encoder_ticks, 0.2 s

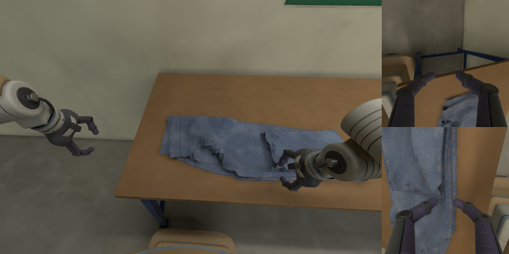R joints 115 38 -127 142 -65 -26 10, 337 -272 859, 36 -1 -93, -93 2 -36, 30, tips 0 -23 146, 0 23 147. L joints 123 58 -117 133 -72 -8 -18, 377 335 921, 34 -1 -94, 94 0 34, 39, tips 0 28 146, 0 -27 147. Torso joints 452. Base. Head 3 49. Camera 103 5 1319, 66 4 -75, 6 -100 0
3359,2477,600,3668,1303,1747,2158,30,0,-23,146,0,23,147,3445,2707,714,3562,1224,1956,1847,39,0,28,146,0,-27,147,452,0,0,2048,2086,2601

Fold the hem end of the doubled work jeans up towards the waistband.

3389,2500,616,3649,1304,1823,2096,30,0,-23,146,0,23,147,3446,2707,714,3562,1224,1956,1847,39,0,27,146,0,-27,147,452,0,0,2048,2086,2601
